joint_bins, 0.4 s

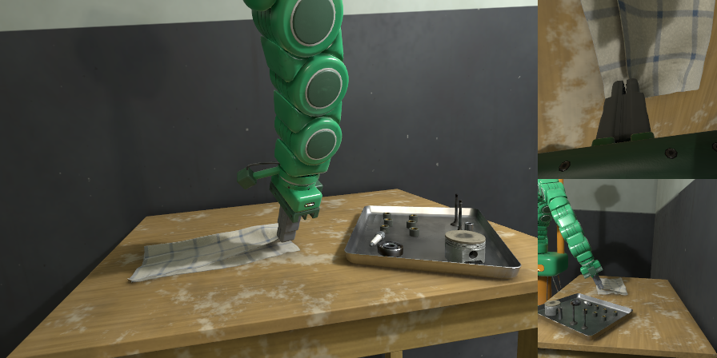R joints -52 17 12 22 21 11 -2, 497 554 786, -14 44 -89, -27 85 46, 2. Camera 415 1 985, 10 98 -16, 99 -12 -8

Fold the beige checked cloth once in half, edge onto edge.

124 129 139 128 129 127 113 14
